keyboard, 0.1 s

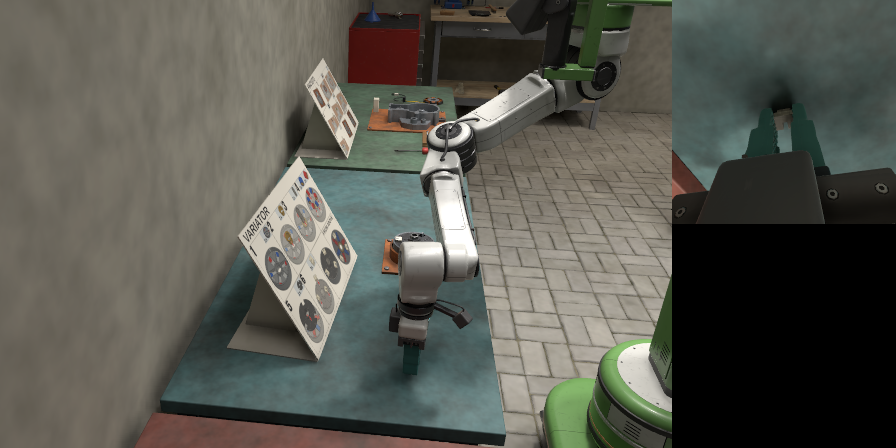R 151 777 930, 0 100 0, 23 0 97, 17. Base. Camera 799, 0 46 89, 100 -1 0

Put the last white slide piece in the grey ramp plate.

> r9 w1 q1 x17
